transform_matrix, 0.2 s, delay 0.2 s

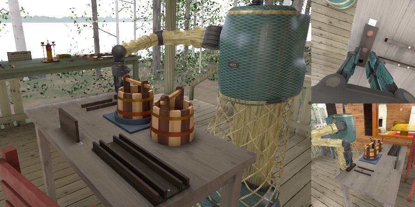R 489 -604 854, 0 0 -100, 100 -4 0, 27. Base. Camera 1326 688 1271, -63 -71 -32, -75 66 1
matrix: 0.041 0.999 -0.003 0.489 0.999 -0.041 0.001 -0.604 0.000 -0.003 -1.000 0.854; gripper: 0.027
base: 0.000 0.000 0.000

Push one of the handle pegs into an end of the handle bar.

matrix: 0.041 0.999 -0.003 0.489 0.999 -0.041 -0.001 -0.603 -0.001 -0.003 -1.000 0.828
